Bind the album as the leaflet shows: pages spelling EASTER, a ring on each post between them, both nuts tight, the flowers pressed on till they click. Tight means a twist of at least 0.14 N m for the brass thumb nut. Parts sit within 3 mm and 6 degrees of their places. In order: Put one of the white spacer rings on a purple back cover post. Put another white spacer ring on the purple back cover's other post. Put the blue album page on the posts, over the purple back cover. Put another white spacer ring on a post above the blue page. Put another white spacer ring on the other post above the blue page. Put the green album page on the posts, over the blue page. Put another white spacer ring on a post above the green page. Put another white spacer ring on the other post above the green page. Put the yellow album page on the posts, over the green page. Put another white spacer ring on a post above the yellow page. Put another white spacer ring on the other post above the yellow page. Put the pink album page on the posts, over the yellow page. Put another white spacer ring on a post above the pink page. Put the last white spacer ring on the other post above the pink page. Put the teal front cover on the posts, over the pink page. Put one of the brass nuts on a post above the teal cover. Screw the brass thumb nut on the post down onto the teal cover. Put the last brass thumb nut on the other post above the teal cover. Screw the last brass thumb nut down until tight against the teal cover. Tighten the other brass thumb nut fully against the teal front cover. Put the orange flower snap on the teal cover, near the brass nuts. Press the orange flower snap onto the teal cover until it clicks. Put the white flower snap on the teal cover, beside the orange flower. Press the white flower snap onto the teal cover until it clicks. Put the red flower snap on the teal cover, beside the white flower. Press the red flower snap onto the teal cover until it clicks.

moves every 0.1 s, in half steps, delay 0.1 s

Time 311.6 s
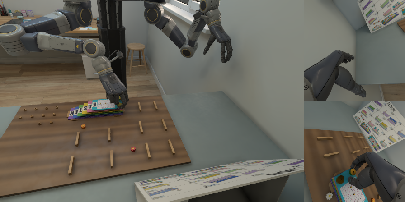C538 R477611381498600500581501441026t515526624i524567625m506568626r490540566l478539559e378556400 L587571435503600497444504583096t515512623i521394624m504394625r487393622l472396602e571585500

R498498498500428498500
R500496498500428498500
R500498500502426498500
R500500502502416500500
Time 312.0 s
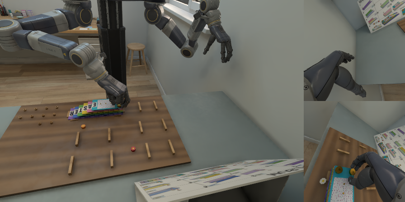C538 R477611380499600500600501492026t515526624i524567625m506568626r490540566l479539559e376554400 L587571435503600497444504583096t515512623i521394624m504394625r487393622l472396602e571585500

R500500502500406500500
R500498502500412498500
R500498502500426500500t500502500m500498500
R500498500500452500500t500505500i499497501m500495500
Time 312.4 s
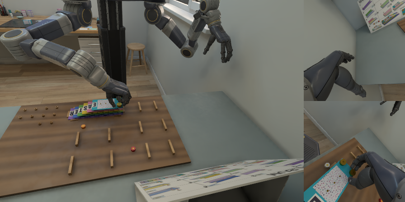C538 R477611380500600500580500560026t515526624i524567625m506567626r490540566l479539559e391560394 L587571435503600497444504583096t515512623i521394624m504394625r487393622l472396602e571585500

R500498500500480500500m500495500
Rt500504500i500496500m500494500
R497500503498502500500t500504500i500494500m500494500
R498500502498522500500t500504500i500494500m500499500e483496506
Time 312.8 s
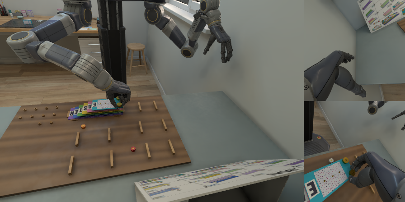C538 R477611380500600500570499571018t515531624i524564626m506563626r490540566l479539559e393560393 L587571435503600497444504583096t515512623i521394624m504394625r487393622l472396602e571585500

R496500501500546500500t500501500i500499500m500498499
R496500501500572500500t501507498i499498499m500495498r500500499e442498525
R496500501500592500500t502512496i499496497m500491496r500500497l500500497
R496498501500594500500t502515495i499494497m500490495
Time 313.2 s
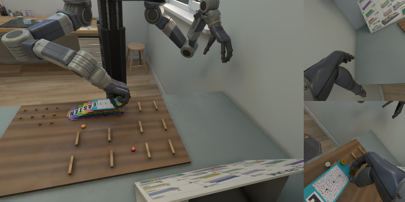C538 R477611380500600500589500545016t514531625i524562626m506563626r490540566l479539559e385560396 L587571435503600497444504583096t515512623i521394624m504394625r487393622l472396602e571585500

R498498502500584498500t502513496r500500497
R498500502498578500500m499489495r500500497l501501498
R498498502498576500500m499489496l501501498e492480502
R498498502500574500500r500500497l501501498
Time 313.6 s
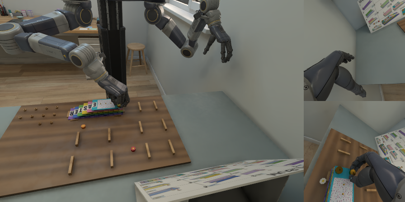C538 R477611380499600500598501482014t515533624i524561625m507563626r490540562l479540556e376555401 L587571435503600497444504583096t515512623i521394624m504394625r487393622l472396602e571585500

R498498502500574500500r500500497l500500498
R498498502498580500500t501510497i499495499m499490496l500500498
R498498500498588500500r500501497l500500498
R500498500498596500500t501511497l500501498
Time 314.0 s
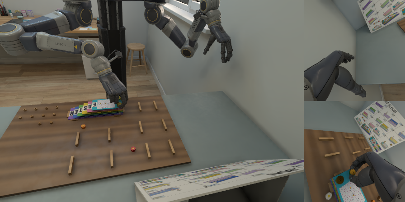C538 R477611381499600500573501431014t515533624i524561625m507563626r490540559l479540553e379558399 L587571435503600497444504583096t515512623i521394624m504394625r487393622l472396602e571585500

R500498500500604500500t501508498i499496499m499492497e603534466
R500498502500600498500t502510497i499495498r499501499
R500498502498584500500t504511496m500493497
R500498502498558502500t502507498i499497499m500496498r500501500e569514489
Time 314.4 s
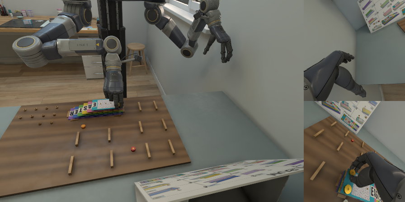C538 R478611380501600500507500400013t513533624i524561625m506560625r490541557l479541551e398566393 L587571435503600497444504583096t515512623i521394624m504394625r487393622l472396602e571585500

R498498502500528502500t501501500i500500501m500499500r501500500
Rt501499500i500502500m500502500
Rt501497500i500503500m500503500r500499500
R498500500500500500500t501496500i500504500m500504500
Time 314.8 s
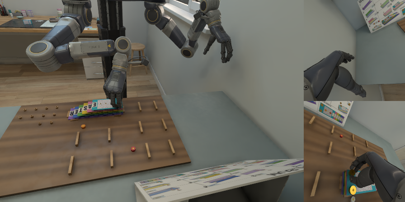C538 R478611380500600500480500402015t513532624i525562626m506562626r491541557l479541551e407568392 L587571435503600497444504583096t515512623i521394624m504394625r487393622l472396602e571585500

Rt501495500i500505500m500505500r500499502l500499501
Ri499503500r500500504l500499504
Rt501498500r500499504l500499503
Rr499500506l500499505
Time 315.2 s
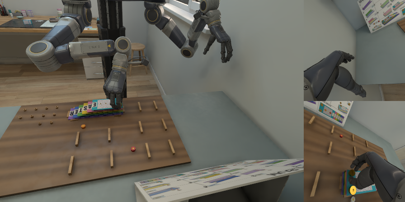C538 R478611380500600500480500402025t514527624i525567625m506567625r491540559l478541553e407568392 L587571435503600497444504583096t515512623i521394624m504394625r487393622l472396602e571585500

R498498502l500499504
Rl501499504 Li501500500m501500500r500516501l500505502
Rr500500502l500500502 Li502500500r500544493l502529507
Rr500500502l501500501 Li502500500m502500500r502562465l506558491
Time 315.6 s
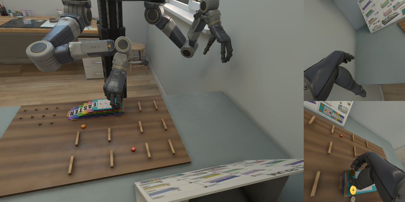C538 R478611380500600500480500402026t514526624i524568625m506567625r490540564l479539559e407568392 L587571435503600497444504583096t515512623i522395624m504394625r487403623l472399604e571585500

Rl500500501 Lr503548448l507558463
Lr502520457l505533455
Lr501504481l501507467
Lr500500496l500500489
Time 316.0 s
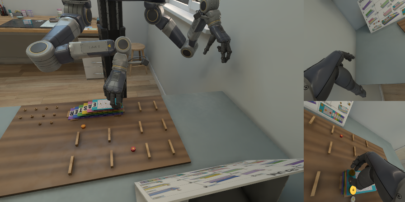C538 R478611380500600500480500402026t514526624i524568625m506567625r490540566l479539560e407568392 L587571435503600497444504583096t515512623i523394624m506394625r490460574l479462573e571585500

Lt500498501i501504501m500502500r500500495l500500495
R498490500 L491500498t500489501i501514501m500511500
R498476500t501502500i500498500m500497500e502478491 L484502493500502500500t500489501i500514501m500512500r500500497e500498502
R492472502500492500500t501504500i500495500m500495500e486468493 L471508488500504500500t500486501i500511500m500512500e503496505
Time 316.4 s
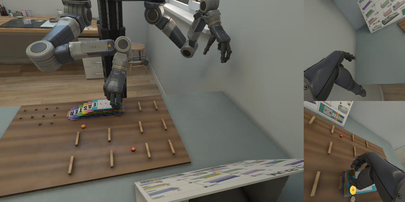C538 R478610380500600500480500402026t514526624i524568625m506567625r490540566l478539560e407568392 L587571435503600497444504583095t515509624i524400626m506397625r490460567l478461560e571585499

R482476500500480500500t500504500m500495500 L457510482500506500500t500488500i500511500m500512500e506496507
R467482497500472500500t500504500i500495500m501495500 L441514472500508500500t500488500i500511500m500512500e510488508
R456488495500466500500t500503500i500495500m501495500 L427518464500510500500t500488500i500511500m500512500e514480509
R450494496500464500500t500503500i500495500m500495500 L416524461500512500500t500489500i500512500m500512500e507486492
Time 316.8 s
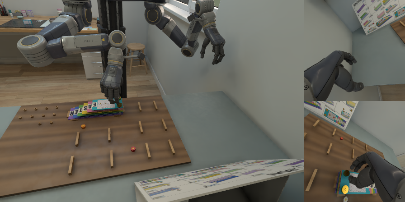C538 R474605380500600500493500400017t515530624i524563625m506562626r490540566l478539560e399563392 L578574430503600497448504585062t515492625i524417626m506414625r490460566l478461560e572584501

R450496496500464500500t500504500i500495500m500494500 L411526458500512502500t500490500i500511500m500512500e495500468
R450498496500464500500t500504500i500495500m500494500 L409524456500512502500t500491500i500506500m500505500
R450500496502462500500t500504500i500495500m500494500 L411524456500512500500t500498500i500503500m500505500
R450498496502462500500t500504500i500494500m500495500 L409526456500514500500t500497500m500503500
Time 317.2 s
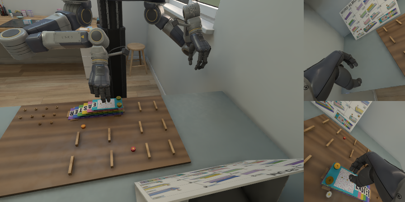C538 R462604379499600500524500403005t515535624i524556626m507554626r490540566l478539560e374560403 L556580419502600498457503590035t515479625i524430626m506427625r490460566l478461560e571583493

R450498496500464500500t500504500e421482562 L409526456500514502500i500502499m500502499
R452498496500464500500t500504500 L411526458500512502500t500493499i500504499m500503499r500500498l501499498
R452500496500464498500t500504500 L411526458500512500500t500498500i500501500m500501500r500500499l501500500e477498450
R452500496500464498500m500500499 L411526456500512500500t500495499i500502500m500503500l500500499e475496448
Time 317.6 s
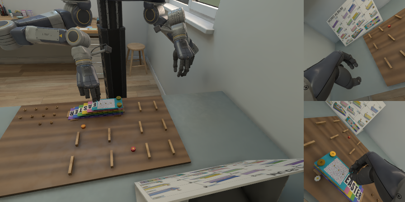C538 R453604378499600500547501412000t515539624i524551626m507550626r490540566l478539560e362557413 L539585411501600498465502594030t515476624i524432625m506430625r490460566l479461559e566584484

R453498498500464500500t500504499i499497499m499498499r500500499l501500499 L411526456500512502500t500501500i500498500m500500501r500500501l500500501e468498447
R452498496500464500500t501509497i499495498m499496497r500500497l501500497 L411526456500514502500e464498448
R452500496500462500500t501511496i498494498m499494497 L411526458500514500500e463496449
R452504496500462500500t500503499i499498499m500498499r500500497l501500497 L411526458498512500500e459496450
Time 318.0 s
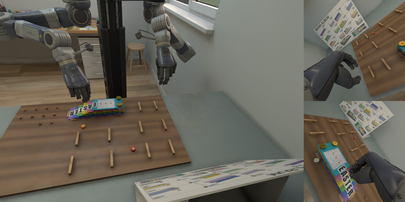C538 R442604377500600500569500428000t515541624i524550625m506550625r490540565l479539559e352552427 L519591401501600499474501597028t515474624i524432625m506432625r490460566l479461559e560583472

R454510497500464500500r500500497l500500498 L411526458498512502500e457494452
R459524499500468500500l500501498 L413526457500512502500
R463540498500474500500r500501498 L413524457500512500500
R475550499500484500500 L416524461498512500500e443500461
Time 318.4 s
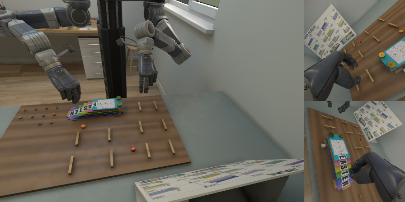C538 R432607375500600500586500448000t515541624i523550625m506550625r490540561l479539555e348554436 L499597391500600500483500599029t515475624i524431625m506431626r490460566l479461560e550582461

R490552502 L423524463498512500500
R501538504e504516499 L436522471500510502500
R503520503 L452518475500508502500
R503510503 L470518486498506500500
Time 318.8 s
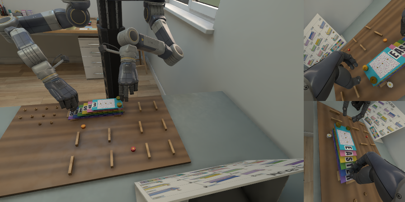C538 R429618375500600501589500454000t515541624i523550625m506550625r490541560l479540555e349560438 L482603383501600501492499600029t515475624i524431625m506431626r490460566l479461560e538581453

R500506502 L487518497
R500506502 L498512502
R500506502
hold
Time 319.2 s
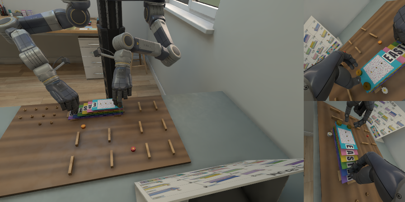C538 R429619375500600500589500454000t515541624i523550625m506550625r490541560l479540555e349561438 L478607380501600500494500600029t515475624i524431625m506431626r490460566l479461560e535581452

R498506502
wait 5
L500498502
hold
hold
L498508502
L498518502
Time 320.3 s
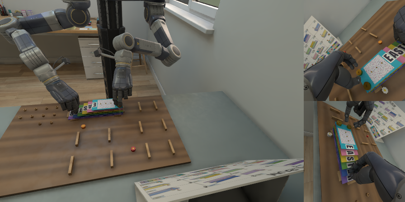C538 R429619375501600500589499454000t515541624i523549625m506550625r490541560l479540555e349561438 L478606380500600500494500600029t515475624i524431625m506431626r490460566l479461560e535582452

R498508502 L500522502
Rt500503499 L502518502
L500514500
Ri501500500 L500510500
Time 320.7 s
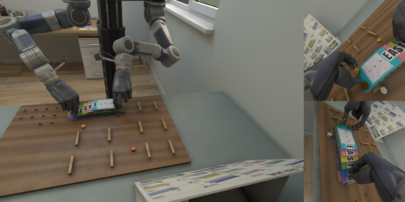C538 R429619375501600500589499454000t515540624i523549625m506550625r490541560l479540555e349561438 L478611380500600500494500600029t515475624i524431625m506431626r490460566l479461560e535584454

hold
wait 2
L500502502i500499500m500501499
L502500502t500495499i500501500m500503499r500500499
Lt501486497i499506499m500507498r500500497l500500498
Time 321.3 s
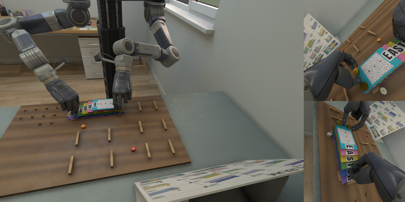C538 R429620375501600500589499454000t515540624i524548625m506549625r490541560l479540555e349561438 L477611380500600500494500600029t515475624i524430625m506432625r490460566l479461560e535584454

Lt502477493i499511497m500511496l501500497
Rt501504499i499500500 Lt503476492i498512497m500512496r500500497
Lt503479492i499510497r500500497l501499497
Lt502479492m500508497r500500497
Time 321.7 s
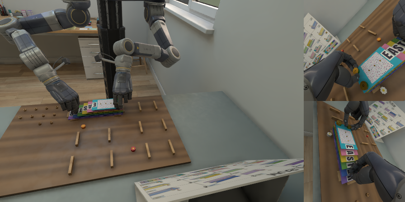C538 R429619375501600500589499454000t515540624i523549625m506549625r490541560l479540555e349561438 L478612380500600500494500600013t515466622i523436624m506439623r490460563l479461557e535584454

L500498500500504500500t502479492i499511497m499509497r500500497l500500498
Rt500503498 L500498500500524500500t503478492i498512497m499510497r500500497l500500498
L500498500500548500500l500500498e531496512
Rt500503499 L502498500500558502500t502477491r500499498l500499498
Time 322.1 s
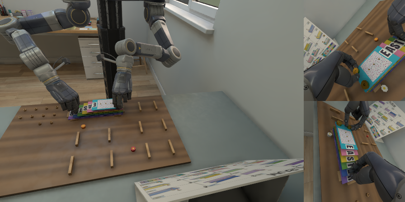C538 R429620375501600500589499454000t515540624i523549625m506549625r490541560l479540555e349561438 L478612380501600500507500600012t516466623i523437624m505441624r490460559l479460554e536584455

L502500500500560502500
R497508503i501500500 L500500500500560500500
L498500502500558500500t497477491i499512496r500499499l500499499
L500500502500558500500
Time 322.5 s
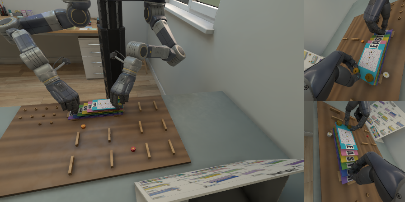C538 R429620375501600500589499454000t514540624i523548624m506549625r490541560l479540555e349561438 L478611380500600500550500587011t519465623i523437625m505442624r490459558l478459552e542583457

L500500500500560500500
L498500500500560500500t496478490r499499499l500500499
L498500502498560500500e492478481
Rt501504499i499500500 L498500502500560500500
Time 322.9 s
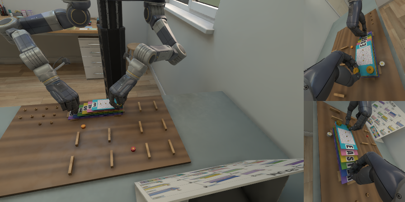C538 R429620375501600500589499454000t514540624i524548624m506549625r490541560l479540555e349561438 L478611380500600500582500557011t519465623i523437625m505442624r490458557l478458551e543580455

L498500502500560500500
L498500502500560500500
L498500502500556500500t495478491r500499499
L498498502500536500500
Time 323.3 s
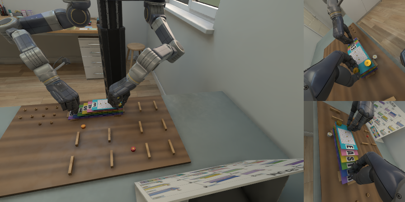C538 R429620375501600500589499454000t515540624i523548624m506549625r490541560l479540555e349561438 L478611380500600500599500516011t519465623i523437625m505442624r490458556l478458551e538574449

hold
Ri501500500
Lt494478490
L500500502500502500500
L500500502500514498500
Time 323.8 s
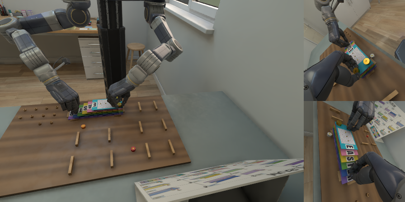C538 R429620375501600500589499454000t515540624i524548624m506549625r490541560l479540555e349561438 L478611380500600500600500505011t518465623i523437625m505442624r490457556l478458551e535572447

L500500502500528498500
L500500502500534500500
L500500502500532500500
L500500502500520498500t494478491m501508496
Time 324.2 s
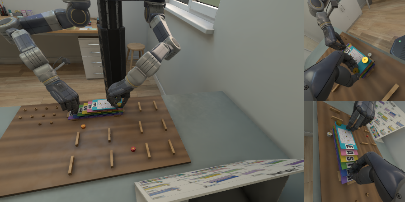C538 R429620375501600500589499454000t515540624i524548624m506549625r490541560l479540555e349561438 L478611380500600500599500488011t517465623i524437625m505441624r490457556l478458551e530568444

hold
L501500504500502500500
hold
L500500502
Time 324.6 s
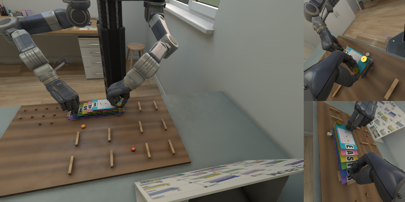C538 R429620375501600500589499454000t515540624i524548624m506549625r490541560l479540555e349561438 L478611380500600500598500479012t514465623i524437625m506440624r490457556l478458551e527566442

hold
hold
L498498502
Lt499483494i498509498m500507497
